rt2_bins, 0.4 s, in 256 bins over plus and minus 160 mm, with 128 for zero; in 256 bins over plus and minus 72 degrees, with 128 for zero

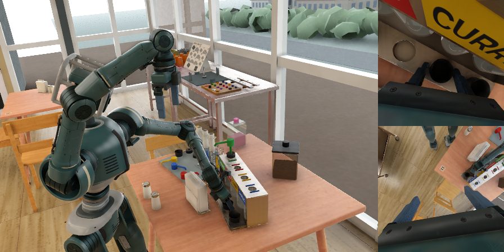R 406 -94 1466, 0 0 -100, 0 100 0, 110. L 495 272 848, 29 28 -92, 71 -71 0, 61. Base. Camera 788 -996 1804, -31 87 -38, 95 30 -8

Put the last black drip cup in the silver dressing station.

0 128 128 128 128 128 128 0 127 128 150 128 128 128 113 128 128 128
